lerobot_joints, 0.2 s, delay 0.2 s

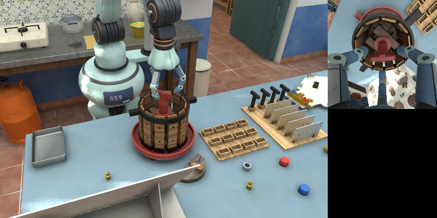R joints -10 12 101 -1 60 0, 449 82 233, 0 0 -100, 98 19 0, 68, tips 0 -42 147, 36 21 146, -36 21 146. Torso joints 280. Base. Camera 1129 -180 687, -75 29 -59, 36 93 1
{"j1.pos": -10.4, "j2.pos": 12.2, "j3.pos": 100.6, "j4.pos": -1.5, "j5.pos": 59.6, "j6.pos": 0.1, "grip.pos": 48, "thumb_x.pos": 0.0, "thumb_y.pos": -41.9, "thumb_z.pos": 146.6, "index_x.pos": 36.3, "index_y.pos": 21.0, "index_z.pos": 146.4, "middle_x.pos": -36.4, "middle_y.pos": 20.8, "middle_z.pos": 146.2, "t1.pos": 280.0, "forward.pos": 0.0, "left.pos": 0.0, "turn_left.pos": 0.0}

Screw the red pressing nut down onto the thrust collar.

{"j1.pos": -10.3, "j2.pos": 15.6, "j3.pos": 104.3, "j4.pos": -1.6, "j5.pos": 52.4, "j6.pos": 0.2, "grip.pos": 35, "thumb_x.pos": 0.0, "thumb_y.pos": -33.0, "thumb_z.pos": 146.9, "index_x.pos": 28.7, "index_y.pos": 16.6, "index_z.pos": 146.7, "middle_x.pos": -28.8, "middle_y.pos": 16.5, "middle_z.pos": 146.5, "t1.pos": 280.0, "forward.pos": 0.1, "left.pos": 0.0, "turn_left.pos": 0.0}
